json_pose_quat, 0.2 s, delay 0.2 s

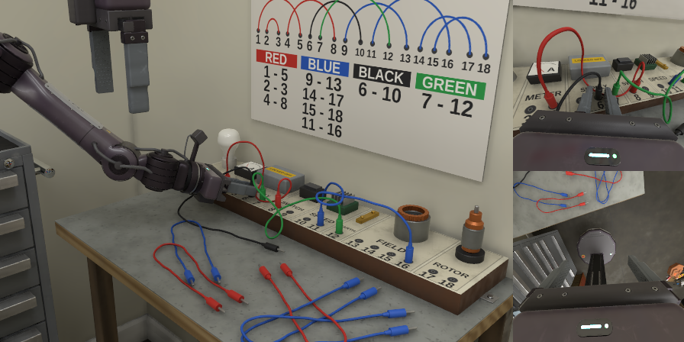R 303 -52 379, 0 0 -100, 0 -100 0, 110. L 684 304 59, 94 -11 -34, -11 -99 0, 22. Base. Camera 106 -675 512, 49 80 -34, 85 -52 0
{"right": {"position": [0.303, -0.052, 0.379], "rotation": [0.001, 1.000, 0.000, -0.001], "gripper": 0.110}, "left": {"position": [0.684, 0.304, 0.059], "rotation": [0.033, 0.816, -0.045, 0.575], "gripper": 0.022}, "base": [0.000, 0.000, 0.000]}

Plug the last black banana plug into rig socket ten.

{"right": {"rotation": [0.000, 1.000, 0.000, -0.001]}, "left": {"position": [0.667, 0.305, 0.063], "rotation": [0.034, 0.816, -0.045, 0.575]}}
